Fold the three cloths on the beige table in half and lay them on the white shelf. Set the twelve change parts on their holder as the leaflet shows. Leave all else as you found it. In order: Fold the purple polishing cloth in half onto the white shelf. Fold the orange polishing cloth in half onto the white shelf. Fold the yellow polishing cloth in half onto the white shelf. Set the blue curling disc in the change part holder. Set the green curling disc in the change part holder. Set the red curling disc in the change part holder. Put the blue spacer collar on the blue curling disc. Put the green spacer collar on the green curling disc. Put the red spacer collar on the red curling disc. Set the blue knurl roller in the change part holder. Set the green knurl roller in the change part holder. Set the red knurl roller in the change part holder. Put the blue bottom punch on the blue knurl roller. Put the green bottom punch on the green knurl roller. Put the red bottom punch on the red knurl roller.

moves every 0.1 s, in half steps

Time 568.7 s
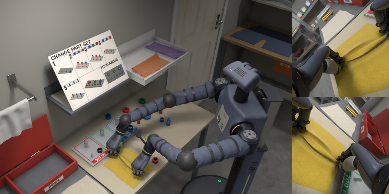C538 R471850559500600501438501421000t516538625i522549625m505547625r487551623l472552610e549795623 L504851528501600501572498570000t515456622i522445626m504447624r487451622l473449609e560770481

Lt505467481m501510495r500501500l500501500
hold
R499498502500498500500 L500498500
R499494502 L500494500500502500500
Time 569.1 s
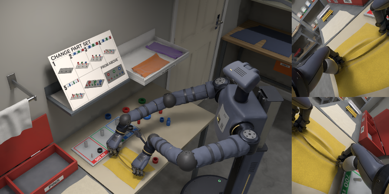C538 R471850559501600501439501421000t516538625i521550626m504547625r488547622l473549610e549795623 L504851529501600501572498569000t515456622i522444626m505447624r487452622l473450609e560770481

R500488500500498500500 L500486500
R500482500500498500500 L500482500499502502500
R500476500500496500500 L500478500499504502500
R501474498500496500500 L500474500500504500500
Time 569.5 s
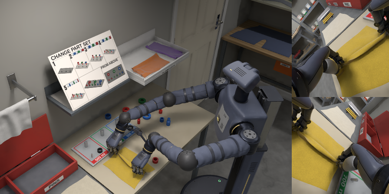C538 R471846559500600501441501419000t516538625i521550626m504547625r488547622l473549610e549794623 L504846529500600501574499567000t515456622i522444626m505447624r487452622l473450609e560768480

R501472498500496500500 L500472500e502476497
R500472500 L500472500500502500500e501476498
R500482503e496486505 L499482502e502488497
R502492501 L500494500
